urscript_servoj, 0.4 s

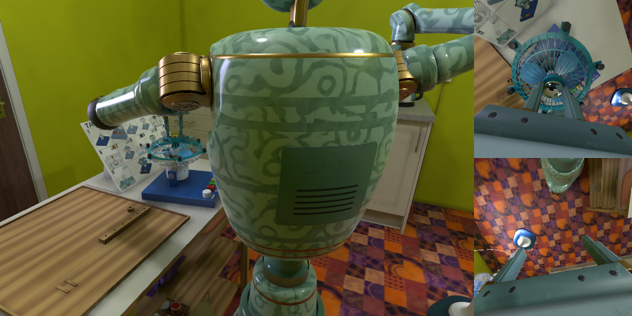R joints 50 117 -26 137 -96 111 -151, 232 -400 402, 1 0 -100, 57 82 1, 110. L joints 62 47 -52 100 120 -134 -80, 474 283 234, 1 -1 -100, 13 -99 1, 36. Torso joints 398. Base. Camera -605 246 573, 91 -17 -38, -18 -98 0
servoj([0.8661, 2.0473, -0.4457, 2.3826, -1.6826, 1.9312, -2.6310]) # right
rq_move(0) # right
servoj([1.0850, 0.8244, -0.9047, 1.7485, 2.0958, -2.3320, -1.3972]) # left
rq_move(171) # left
set_torso([0.398])
set_base([0.000, 0.000, 0.0000])

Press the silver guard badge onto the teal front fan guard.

servoj([0.8623, 2.0460, -0.4389, 2.3802, -1.6822, 1.9348, -2.6321]) # right
servoj([1.0951, 0.8253, -0.9172, 1.7494, 2.1058, -2.3362, -1.3881]) # left
rq_move(194) # left
set_torso([0.397])
set_base([0.000, 0.000, -0.0002])
